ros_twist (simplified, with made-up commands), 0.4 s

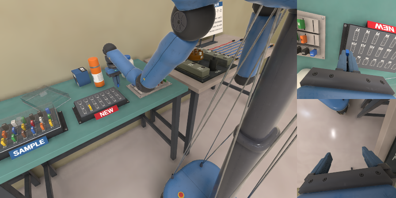R 211 -554 48, 0 0 -100, 97 24 0, 94. L 606 276 111, 0 0 -100, 0 100 0, 8. Base. Camera -234 568 614, 68 -42 -60, -56 -82 -6

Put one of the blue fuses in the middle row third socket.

right_twist: {linear: {x: 0.000, y: 0.000, z: 0.000}, angular: {x: 0.00, y: 0.00, z: 0.00}}
right_gripper: {position: 0.094}
left_twist: {linear: {x: -0.003, y: 0.227, z: 0.001}, angular: {x: 0.00, y: 0.00, z: 0.00}}
left_gripper: {position: 0.000}
cmd_vel: {linear: {x: 0.000, y: 0.000}, angular: {z: 0.000}}
